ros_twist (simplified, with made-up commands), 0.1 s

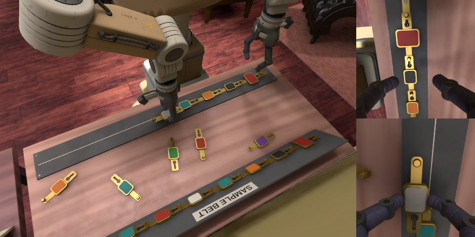R 303 -177 44, 0 0 -100, -100 0 0, 27, tips 0 -23 145, 0 21 146. L 297 143 135, 0 0 -100, 100 -1 0, 43, tips 0 30 146, 0 -30 146. Base. Camera 653 -320 644, -45 23 -86, 44 90 1

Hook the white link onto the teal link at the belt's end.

right_twist: {linear: {x: -0.047, y: -0.004, z: -0.016}, angular: {x: 0.00, y: 0.00, z: 0.00}}
right_gripper: {position: 0.012}
right_thumb: {thumb_x: 0.000, thumb_y: 0.000, thumb_z: 0.000}
right_index: {index_x: 0.000, index_y: 0.000, index_z: 0.000}
left_twist: {linear: {x: 0.000, y: 0.000, z: 0.000}, angular: {x: 0.00, y: 0.00, z: 0.00}}
left_gripper: {position: 0.043}
left_thumb: {thumb_x: 0.000, thumb_y: 0.000, thumb_z: 0.000}
left_index: {index_x: 0.000, index_y: 0.000, index_z: 0.000}
cmd_vel: {linear: {x: 0.000, y: 0.000}, angular: {z: 0.00}}
